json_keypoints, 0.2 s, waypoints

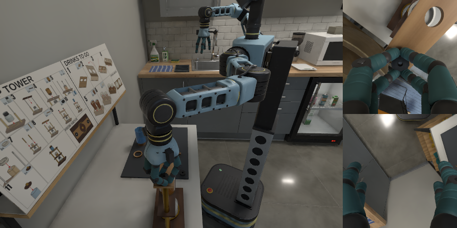R 378 -160 478, 0 0 -100, 0 100 0, 112, tips 19 -66 131, 19 66 131, -19 66 131, -19 -66 131. L 76 752 316, -1 0 -100, -39 -92 0, 0, tips 19 7 130, 19 -8 130, -19 -7 130, -19 8 130. Base. Camera -142 1022 719, 49 -71 -50, -84 -55 -3
{"right": {"points": [378.5, -159.7, 598.2, 378.1, -225.7, 478.3, 378.1, -94.0, 478.2], "thumb": [18.6, -65.8, 131.2], "index": [18.6, 65.7, 131.2], "middle": [-18.6, 65.7, 131.2], "ring": [-18.6, -65.7, 131.2]}, "left": {"points": [77.1, 752.5, 435.8, 72.5, 743.1, 315.8, 80.3, 761.5, 315.8], "thumb": [19.1, 7.3, 129.7], "index": [18.6, -7.7, 129.9], "middle": [-18.6, -6.9, 129.8], "ring": [-18.6, 8.0, 130.4]}, "base": [0.0, 0.0, 0.000]}

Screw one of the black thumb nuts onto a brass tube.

{"right": {"points": [378.3, -160.0, 598.2, 378.1, -225.8, 478.2, 378.0, -94.1, 478.3]}, "left": {"points": [77.4, 752.4, 436.8, 72.8, 743.0, 316.9, 80.6, 761.4, 316.8], "thumb": [18.1, 7.3, 129.7], "index": [18.6, -4.7, 128.9], "middle": [-18.6, -3.9, 128.8], "ring": [-18.6, 4.0, 128.4]}, "base": [0.1, -0.1, 0.000]}
